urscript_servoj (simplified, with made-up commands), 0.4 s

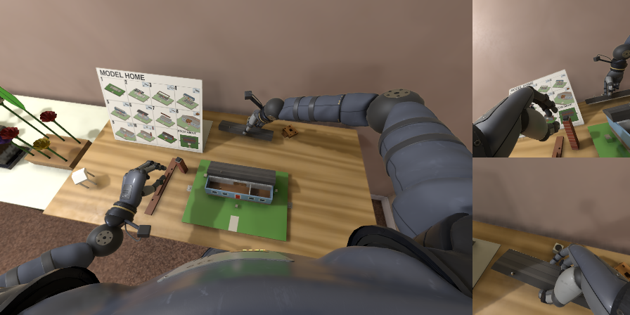R joints 74 31 -110 74 -120 34 -80, 635 -122 850, -6 52 -85, 88 -38 -29, 37, tips 15 11 124, 16 82 126, 6 45 63, -10 42 56, -22 42 51. L joints -19 66 -38 128 -76 -37 135, 398 202 951, 61 -42 -67, -74 0 -67, 15, tips 15 -32 125, 24 -62 126, 6 -62 126, -10 -40 66, -21 -39 59. Torso joints 784. Base. Camera 118 -8 1479, 51 -6 -86, -12 -99 0
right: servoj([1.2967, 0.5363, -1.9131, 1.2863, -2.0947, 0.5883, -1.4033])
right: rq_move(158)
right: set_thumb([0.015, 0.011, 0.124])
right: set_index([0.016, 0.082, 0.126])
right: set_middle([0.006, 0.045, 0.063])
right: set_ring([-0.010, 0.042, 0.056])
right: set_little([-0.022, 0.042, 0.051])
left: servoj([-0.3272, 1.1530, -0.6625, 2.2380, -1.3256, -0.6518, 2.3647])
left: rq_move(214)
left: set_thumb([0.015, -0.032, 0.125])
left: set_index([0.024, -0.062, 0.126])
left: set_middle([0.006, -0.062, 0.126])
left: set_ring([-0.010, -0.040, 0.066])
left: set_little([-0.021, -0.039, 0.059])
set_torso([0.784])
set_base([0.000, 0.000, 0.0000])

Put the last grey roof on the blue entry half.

right: servoj([1.3083, 0.6053, -1.8562, 1.5208, -2.3183, 0.8318, -0.9946])
right: rq_move(198)
right: set_thumb([0.016, 0.029, 0.122])
right: set_index([0.017, 0.064, 0.123])
left: servoj([-0.3281, 1.1535, -0.6624, 2.2377, -1.3275, -0.6523, 2.3666])
left: set_thumb([0.015, -0.031, 0.124])
left: set_middle([0.006, -0.063, 0.126])
left: set_little([-0.022, -0.039, 0.059])
